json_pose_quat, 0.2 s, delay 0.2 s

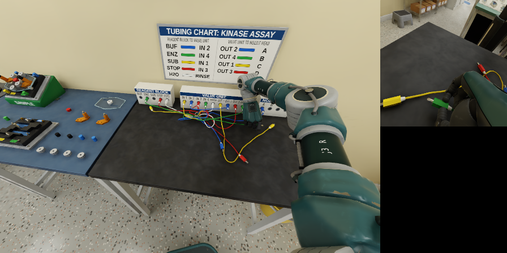R 536 -432 22, -3 -31 -95, -96 28 -6, 2, tips 18 34 106, 19 58 107, 6 45 62, -10 43 56, -22 42 50. Base. Head -12 46. Camera 133 -21 524, 68 -14 -72, -20 -98 0
{"arm": {"position": [0.536, -0.432, 0.022], "rotation": [0.107, 0.589, -0.793, 0.116], "gripper": 0.002, "thumb": [0.018, 0.034, 0.106], "index": [0.019, 0.058, 0.107], "middle": [0.006, 0.045, 0.062], "ring": [-0.010, 0.043, 0.056], "little": [-0.022, 0.042, 0.050]}, "base": [0.000, 0.000, 0.000], "head": [-0.202, 0.804]}

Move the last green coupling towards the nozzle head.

{"arm": {"position": [0.533, -0.443, 0.022], "gripper": 0.000, "thumb": [0.019, 0.044, 0.101], "index": [0.020, 0.050, 0.104], "middle": [0.007, 0.045, 0.063], "ring": [-0.010, 0.042, 0.056]}}
